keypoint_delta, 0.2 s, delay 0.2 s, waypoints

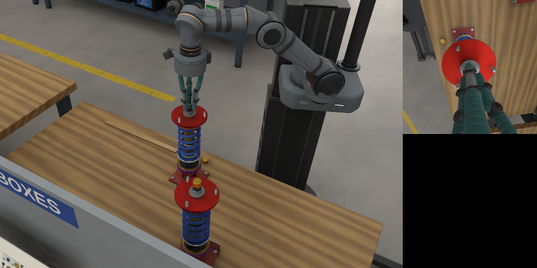R -20 806 1093, -1 100 0, 13 0 -99, 18. Base. Camera 1159, 2 65 76, 100 -2 0

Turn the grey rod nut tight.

R501498500498500510502500490 B500499500
